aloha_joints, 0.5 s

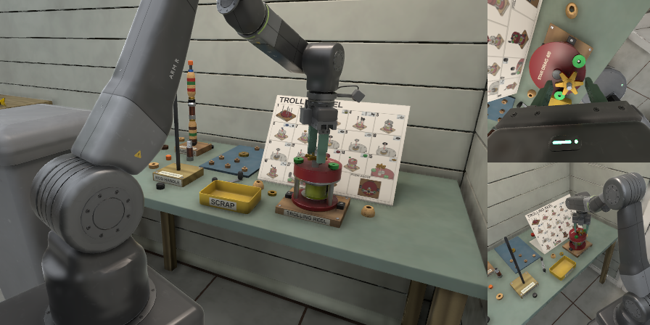R joints -1 38 75 0 67 42, 600 -56 165, 0 0 -100, -66 -75 0, 63. Torso joints 362. Base. Camera -113 -454 417, 70 63 -33, 67 -74 2
[-0.018, 0.663, 1.304, -0.004, 1.175, 0.740, 0.58, 0.362, 0.000, 0.000, 0.000]

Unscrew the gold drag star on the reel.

[-0.019, 0.663, 1.306, -0.006, 1.172, 1.902, 0.58, 0.362, 0.000, 0.000, 0.000]
